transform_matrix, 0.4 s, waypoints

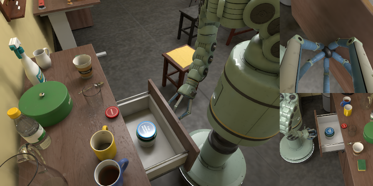R 289 76 89, 18 73 -66, 82 -48 -30, 27, tips 0 -19 190, 17 -6 191, 11 15 191, -13 18 191, -9 -3 186. Camera 238 599 851, 28 -61 -74, -92 -38 -4
matrix: 0.540 0.822 0.180 0.289 0.490 -0.481 0.727 0.076 0.684 -0.304 -0.663 0.089; gripper: 0.027; thumb: 0.000 -0.019 0.190; index: 0.017 -0.006 0.191; middle: 0.011 0.015 0.191; ring: -0.013 0.018 0.191; little: -0.009 -0.003 0.186

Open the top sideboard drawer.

matrix: 0.537 0.823 0.183 0.284 0.489 -0.481 0.728 0.070 0.687 -0.302 -0.661 0.089; gripper: 0.015; thumb: 0.000 0.002 0.180; index: -0.012 0.004 0.175; middle: -0.007 -0.010 0.175; ring: 0.007 -0.009 0.175; little: 0.013 0.004 0.175
